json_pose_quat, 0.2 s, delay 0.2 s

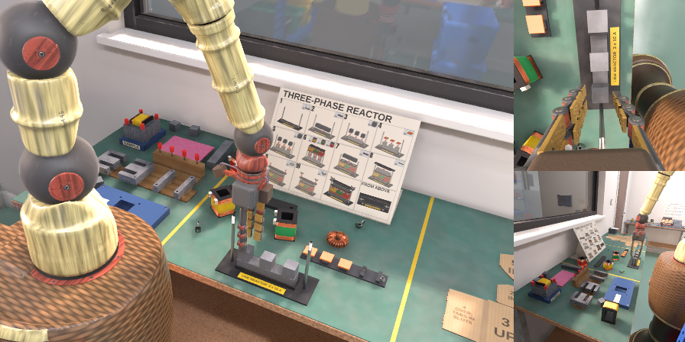R 344 -217 97, 0 0 -100, -100 -4 0, 42. Base. Camera -445 -601 878, 75 35 -56, 46 -89 6
{"arm": {"position": [0.344, -0.217, 0.097], "rotation": [0.000, 0.722, -0.692, 0.003], "gripper": 0.042}, "base": [0.000, 0.000, 0.000]}

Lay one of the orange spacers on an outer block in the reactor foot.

{"arm": {"position": [0.397, -0.270, 0.102]}}
